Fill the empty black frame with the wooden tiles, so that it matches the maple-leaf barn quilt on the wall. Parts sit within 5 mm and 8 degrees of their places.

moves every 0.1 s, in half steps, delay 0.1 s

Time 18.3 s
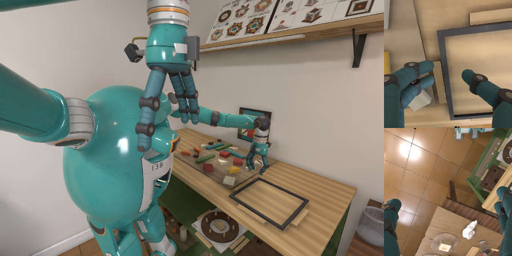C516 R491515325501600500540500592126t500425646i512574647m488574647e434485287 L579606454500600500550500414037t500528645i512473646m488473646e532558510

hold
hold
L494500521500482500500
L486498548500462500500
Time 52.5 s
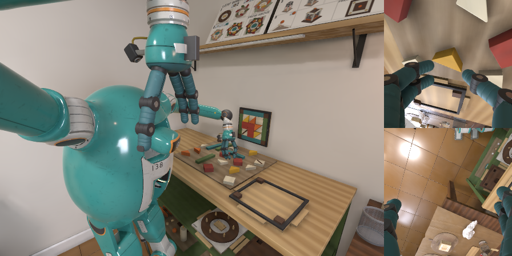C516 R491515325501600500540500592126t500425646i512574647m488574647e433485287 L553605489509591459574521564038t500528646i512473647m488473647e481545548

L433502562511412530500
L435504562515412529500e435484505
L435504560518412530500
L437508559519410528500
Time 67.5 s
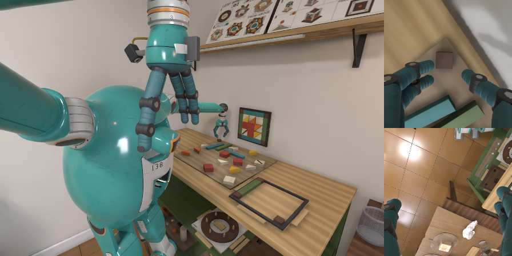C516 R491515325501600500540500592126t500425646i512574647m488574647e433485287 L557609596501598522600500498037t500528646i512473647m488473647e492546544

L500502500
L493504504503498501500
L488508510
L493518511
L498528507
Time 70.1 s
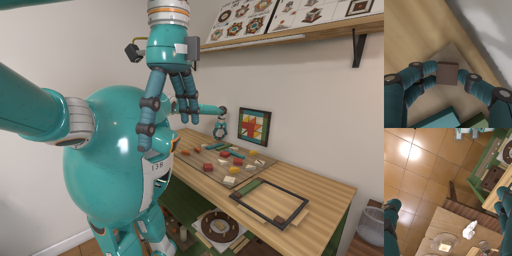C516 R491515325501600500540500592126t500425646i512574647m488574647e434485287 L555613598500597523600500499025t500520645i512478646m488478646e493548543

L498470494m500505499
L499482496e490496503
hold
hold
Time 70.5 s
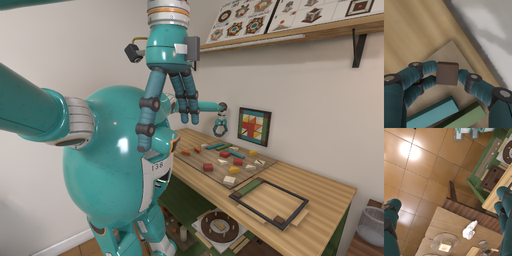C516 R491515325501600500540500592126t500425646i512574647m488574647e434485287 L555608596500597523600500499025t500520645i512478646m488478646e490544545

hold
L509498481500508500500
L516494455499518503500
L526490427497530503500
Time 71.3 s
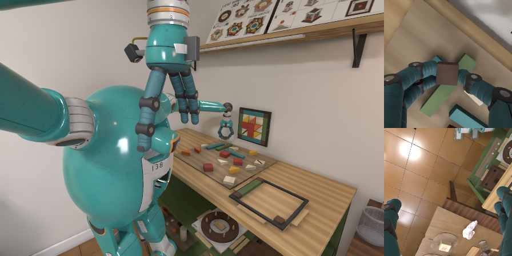C516 R491515325501600500540500592126t500425646i512574647m488574647e434485287 L564605571504598520594503465025t500520645i512478646m488478646e487543547

L544496378496548501500t500493498m500506498e520508492
L542496378496548501500t500492497i500507498m500507498
L541500381496548501500t500491497
L544498378496548501500
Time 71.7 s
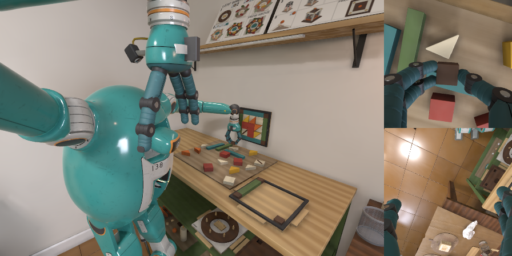C516 R491515325501600500540500592126t500425646i512574647m488574647e434485287 L574605541510598516571504430025t500520645i512478646m488478646e494544544

L542500378498548501500t500492497
L542502378499548498500t500493498i500506499
L542502378499548498500t500494498i500505499m500505499e554528465
L542502378499548498500e558534457
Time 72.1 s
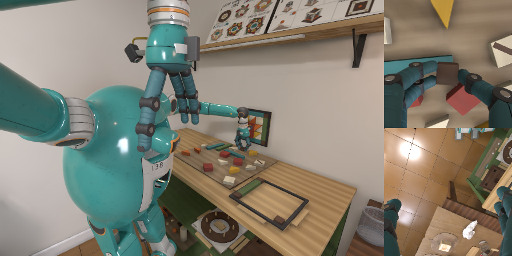C516 R491515325501600500540500592126t500425646i512574647m488574647e434485287 L582605517514598512546505411025t500520645i512478647m488478646e503546540

L541502376499548498500e562534450
L541504376501548497500
L540502379501548497500
L540502379503548497500
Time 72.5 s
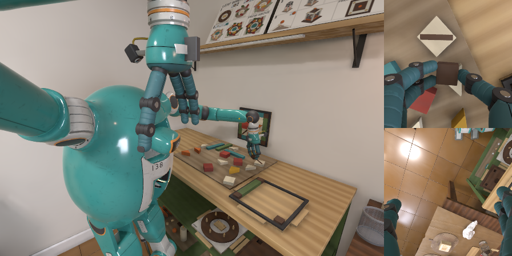C516 R491515325501600500540500592126t500425646i512574647m488574647e434485287 L592606487518598507506506400025t500521645i512478647m488478646e520554525

L540504379503548495500
L539506377503548495500
L540506379505548494500
L541506381505548494500e546516412
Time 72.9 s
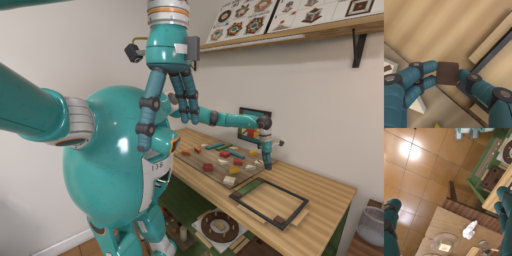C516 R491515325501600500540500592126t500425646i512574647m488574647e434485287 L601607460523597503470510405025t500521645i512478647m488478646e533558508

L538510379505546494500
L538512379506546492500
L539514381506546492500
L534512400506540492500t500492498i500506498m500507498
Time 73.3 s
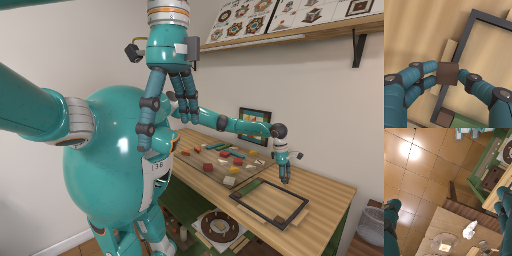C516 R491515325501600500540500592126t500425646i512574647m488574647e434485287 L609610437527596499443515419025t500521645i512478647m488478646e540559492

L525510419505532494500i500507498m500508498
L518508444503522495500t500491497m500508497
L512506465503514495500t500494498i500505499m500505498
L505504484501506497500
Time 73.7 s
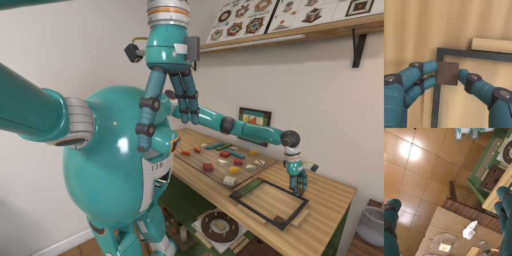C516 R491515325501600500540500592126t500425646i512574647m488574647e434485287 L615612420530595496427520435025t500521646i512479647m488478646e544558474

hold
hold
hold
L499514504
L499526509501500497500
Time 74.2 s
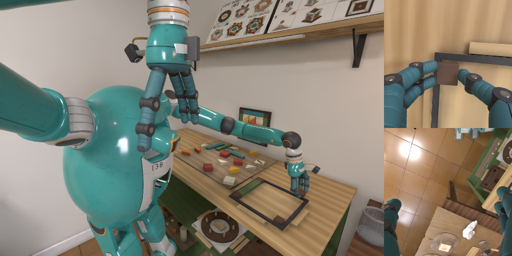C516 R491515325501600500540500592126t500425646i512574647m488574647e434485287 L615612419530595496426521436025t500521646i512478647m488478646e544558473

L498524507
L499516503
L500514500
L500514500
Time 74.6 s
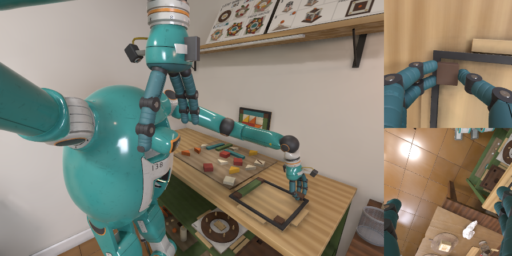C516 R491515325501600500540500592126t500425646i512574647m488574647e434485287 L615617421531595497427522436025t500521646i512478647m488478646e543560474

L504508499
L506504498
L505502496
L502504499t500495499i500504499m500504499
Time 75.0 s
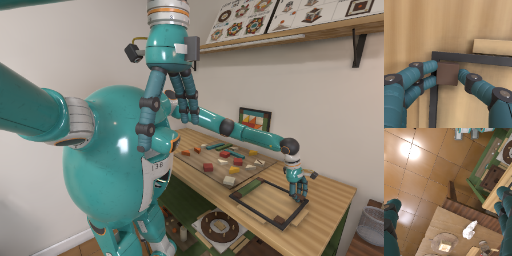C516 R491515325501600500540500592126t500425646i512574647m488574647e433485287 L615619420531595497427522436025t500521646i512478647m488478646e543560473

L500504500t500498500i500501500m500501500
Lt500501500i500499500m500499500
Lt500502500i500498500m500498500
Lt500503500i500497500m500497500
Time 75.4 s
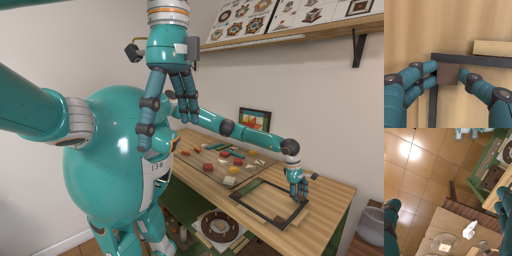C516 R491515325501600500540500592126t500425646i512574647m488574647e433485287 L616620420531595497427522436027t500522646i512478647m488478646e543560473

hold
Li500499500m500499500
Lm500502500
hold
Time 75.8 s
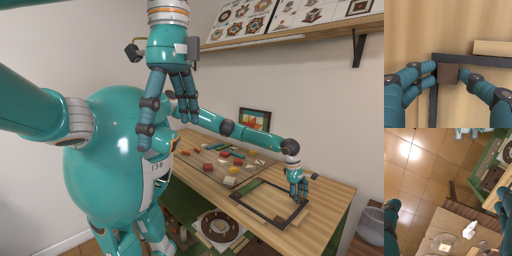C516 R491515325501600500540500592126t500425646i512574647m488574647e434485287 L616620420531595497427522436031t500524646i512475647m488475646e543560473

L503500503t500501500
L506500506t500501499
hold
hold
hold
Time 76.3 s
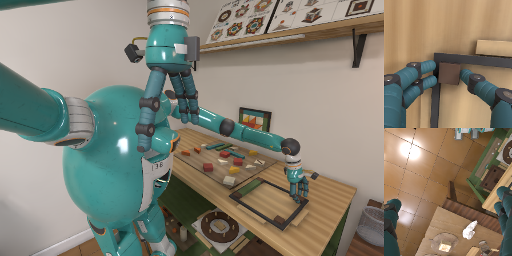C516 R491515325501600500540500592126t500425646i512574647m488574647e434485287 L616620421531595497427522436031t500525645i512475647m488477646e543560473

Lt500499500
L500498500
L497492499
L497482497
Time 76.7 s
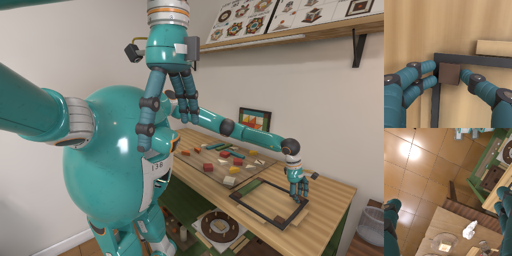C516 R491515325501600500540500592126t500425646i512574647m488574647e434485287 L616619421531595497427522436031t500525645i512475647m488477646e543560473

L497462497t500500501e504492505
L499444503499500503500t500504500i500497499m500497500e505486511
L492454521492502509500t500504500m500496500
L485472546484502517500i500498500
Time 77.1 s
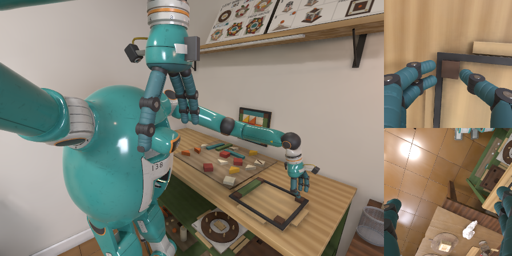C516 R491515325501600500540500592126t500425646i512574647m488574647e434485287 L616612421531595496427521436032t500525646i512475647m488477646e544558474

L473482582475504529500
L464480607469506535500
L458482622471506530500
L455486625479504521500
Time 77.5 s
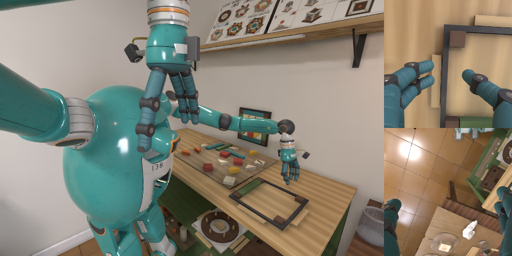C516 R491515325501600500540500592126t500425646i512574647m488574647e434485287 L609606437512597479423496437038t500528645i512473647m488473646e541556491

L452490628489504512500e447496600
L452494624497502503500e441494594
L458500607
L468504585
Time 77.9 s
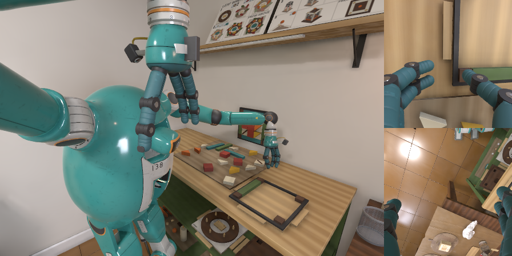C516 R491515325501600500540500592126t500425646i512574647m488574647e434485287 L599603464503595469422483440038t500528645i512473647m488473646e530555513

L476506558
L486504536
L495504518
hold
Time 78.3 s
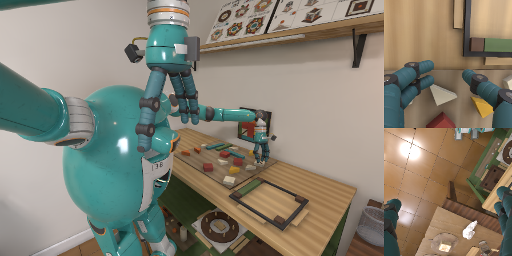C516 R491515325501600500540500592126t500425646i512574647m488574647e433485287 L593604478503595470422483440038t500528645i512473647m488473646e523553523

L500500500
hold
hold
Le498516494
Le498532488
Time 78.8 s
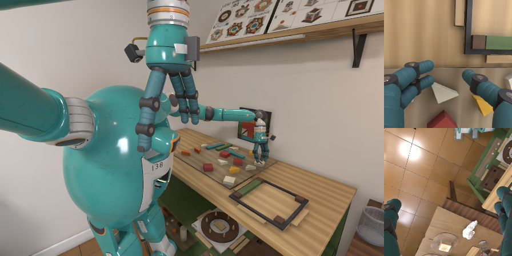C516 R491515325501600500540500592126t500425646i512574647m488574647e434485287 L593604479502595470422483440038t500528645i512473647m488473646e522553523

Le497538484
Le497532484
hold
hold
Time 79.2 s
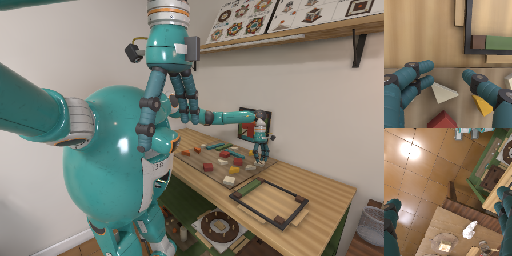C516 R491515325501600500540500592126t500425646i512574647m488574647e433485287 L593604479503595470422483440038t500528645i512473647m488473646e522560520

hold
hold
hold
L491498519508500500500
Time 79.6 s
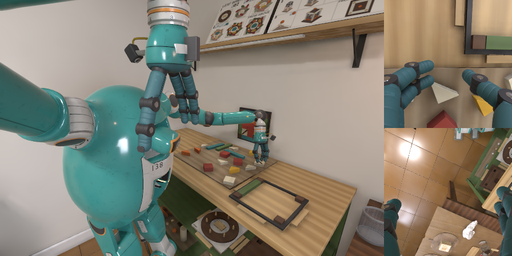C516 R491515325501600500540500592126t500425646i512574647m488574647e434485287 L593604479502595470422483440038t500528645i512473647m488473646e522560520

L483496541517500501500
L473498567528502504500
L463502589537502503500
L457504605532500503500e460468548
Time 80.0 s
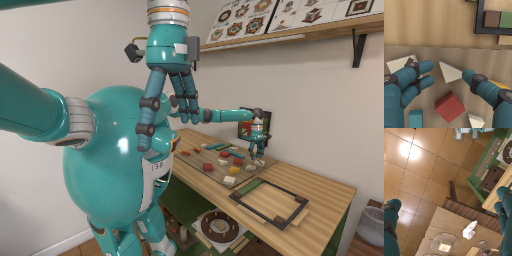C516 R491515325501600500540500592126t500425646i512574647m488574647e434485287 L588604490501599486422492438038t500528645i512473647m488473646e520556524

L455506612521500502500e448472549
L453510613511502501500e438472550
L456510610e437472547
L461514598e446480535
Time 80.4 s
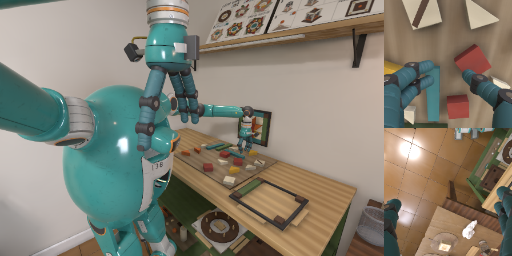C516 R491515325501600500540500592126t500425646i512574647m488574647e433485287 L577606518500600500421500439038t500528645i512473647m488473646e505548538

L470512578
L479508553
L485510534
L494504514
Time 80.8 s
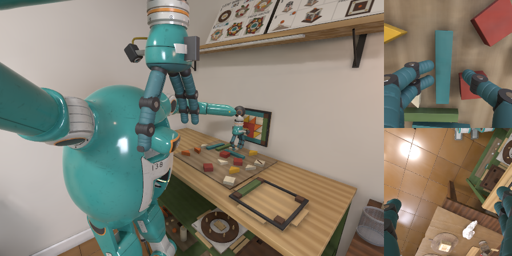C516 R491515325501600500540500592126t500425646i512574647m488574647e433485287 L572607530500600500421500439038t500528645i512473647m488473646e499546541

hold
L500500500
hold
L500504500
L504524501502500499500
L507544502504498499500
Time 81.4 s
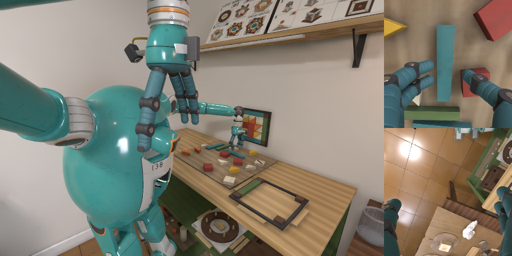C516 R491515325501600500540500592126t500425646i512574647m488574647e433485287 L572608531500600500421500439038t500528645i512473647m488473646e498546542

L503546501
L502538499m500499500
L500526500t500496499i500503499m500502500
L500516500t500498500i500502500
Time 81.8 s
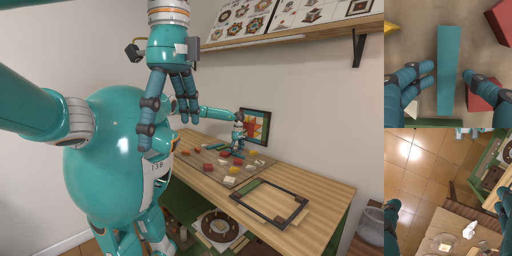C516 R492515325501600500540500592126t500425646i512574647m488574647e433485287 L573617532500600502421501438038t500528645i512473647m488473646e499550540

Lt500497500i500503500
L500502500t500500501i500501500
Lt500497500i500502500m500502500
Li500503500
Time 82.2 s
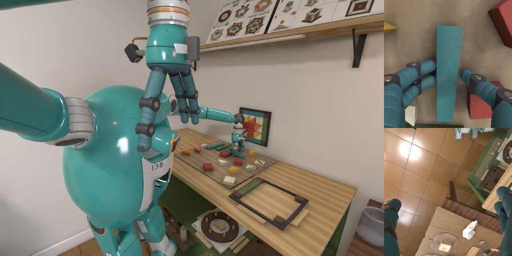C516 R491515325501600500540500592126t500425646i512574647m488574647e433485287 L573619532501600502421501438033t500526645i512476646m488475646e499551540

Lt500495500i500505500m500504500
Lt500495500i500505500
Li500505500m500504500
Lt500499500i500501500m500500501
Lt500495498i500504498m500502499
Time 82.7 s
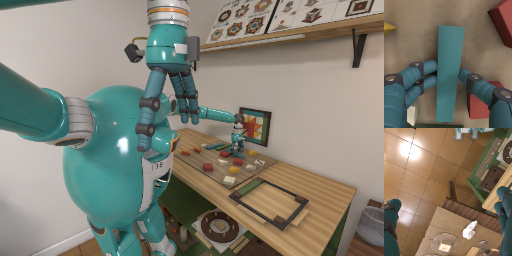C516 R491515325501600500540500592126t500425646i512574647m488574647e433485287 L573619532501600502421501438027t500522646i512479647m488478647e499551540

Lt500492497i500506498m500505499
L500498500t500490496i500508497m500507497
L500488500m500507498
L500476500i500509498
L500464500m500507498e495486506
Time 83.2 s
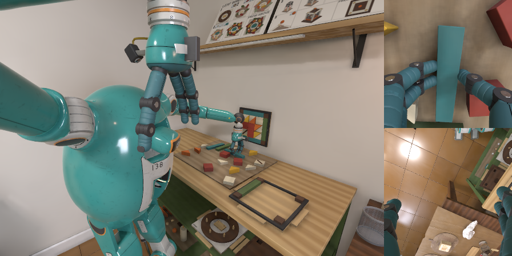C516 R491515325501600500540500592126t500425646i512574647m488574647e433485287 L573618532500600502421501438025t500521645i512479646m488478646e499551540

L500456500i500508498
L500460500
L500470500
L500484500
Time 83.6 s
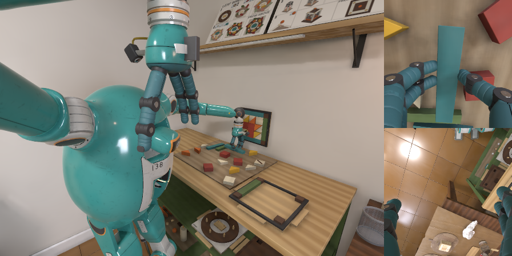C516 R491515325501600500540500592126t500425646i512574647m488574647e433485287 L573608531501600502421502438025t500521645i512479647m488478646e498546542

hold
hold
hold
L506494479501500497500
L512490452
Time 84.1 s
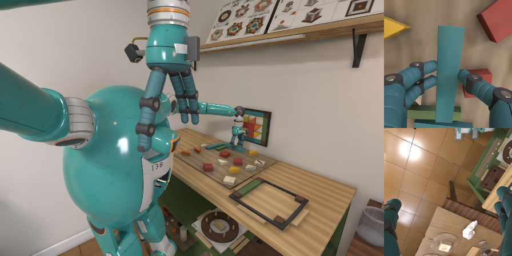C516 R491515325501600500540500592126t500425646i512574647m488574647e434485287 L573607530501600502421502438025t500521645i512479647m488478646e499546542

L521486420501500497500
L531486396501500497500e546520471
L534490381503498497500e557530460
L534494372503498497500e564536449
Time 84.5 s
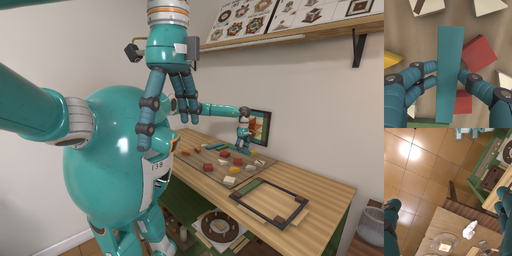C516 R491515325501600500540500592126t500425646i512574647m488574647e433485287 L579605509503600504422505437025t500521645i512479647m488478646e508549536

L534496372503498497500
L534500372503498495500
L534502372
L534504372501500496500
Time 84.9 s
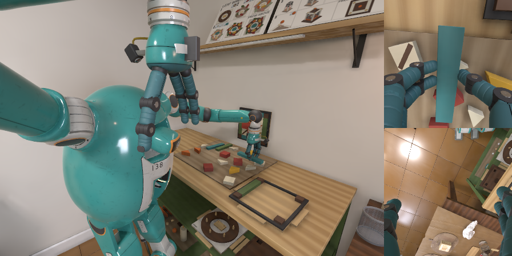C516 R491515325501600500540500592126t500425646i512574647m488574647e434485287 L586605484506600506423508436025t500521645i512479647m488478646e519555525

L534506372503500495500e561532406
L533508375503498495500e556528397
L532512373503498495500e551518392
L534514379503498495500e544510392
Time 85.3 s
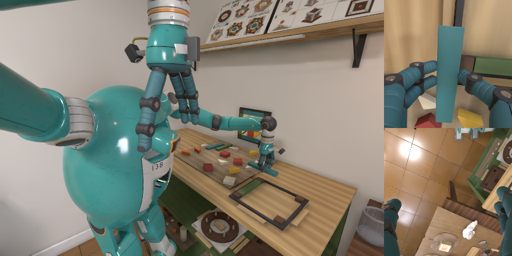C516 R491515325501600500540500592126t500425646i512574647m488574647e433484287 L594607453509599508425512435025t500521645i512479647m488478646e536562498

L528520393503500497500
L522518414501500497500
L515512441501500496500
L508510466
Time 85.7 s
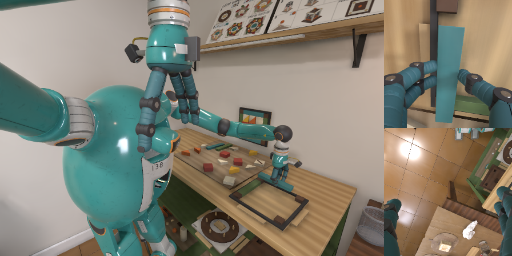C516 R492515325501600500540500592126t500425646i512574647m488574647e434485287 L599611435510599510425514435025t500521645i512479647m488478646e541563483

L504506484
hold
hold
hold
hold
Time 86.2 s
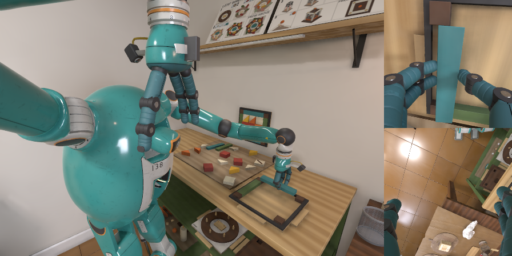C516 R491515325501600500540500592126t500425646i512574647m488574647e434485287 L600612432512599510425515435025t500521645i512479647m488478646e541563478

L510506512505500503500
L519512519510500505500
L517518514508500504500
L508522506
